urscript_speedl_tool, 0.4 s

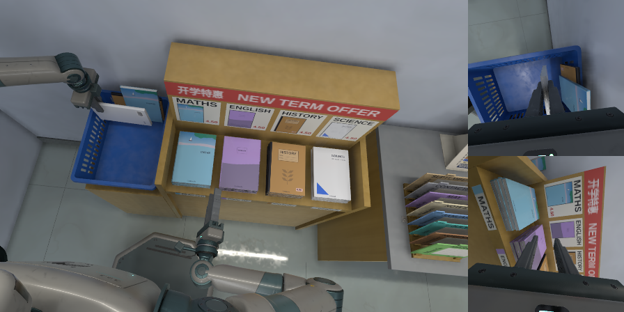R 21 981 209, 12 25 96, 31 -93 20, 39. L -421 1012 546, 0 100 6, 10 -6 99, 12. Base. Camera 1248, 8 94 34, 100 -9 0

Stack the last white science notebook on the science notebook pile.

speedl(in_tool([0.072, 0.012, -0.022, -0.22, 0.22, 0.30]), a=5) # right
rq_move(176) # right
speedl(in_tool([-0.120, -0.123, -0.188, -0.41, -0.27, 0.84]), a=5) # left
rq_move(255) # left
set_base([0.000, 0.000, 0.000])
